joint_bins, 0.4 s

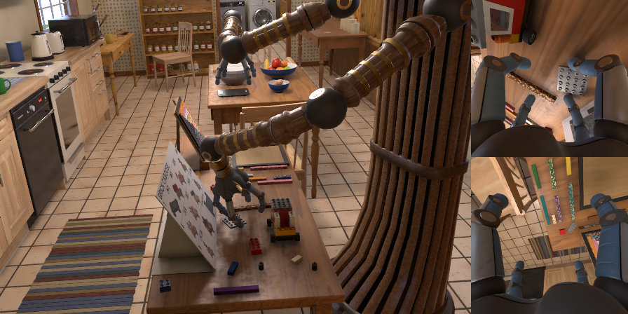R joints 29 66 79 96 -66 -102 -130, 259 -852 1074, 0 0 -100, 98 18 0, 195, tips 0 -110 179, 109 0 179, 0 109 179, -109 0 179. L joints 5 61 -101 59 89 -77 -76, 587 -79 795, -37 -3 -93, 59 76 -26, 105, tips 0 62 179, 62 0 179, 0 -62 179, -62 0 179. Torso joints 483. Base. Camera 1150 1199 1598, -36 -85 -39, -91 41 -4

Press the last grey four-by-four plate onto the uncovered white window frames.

128 128 128 128 128 128 128 255 128 128 128 128 128 128 128 128 128 128 128 128 128 128 128 127 128 128 128 106 128 117 128 117 128 128 128 139 128 138 128 128 128 128 128 128
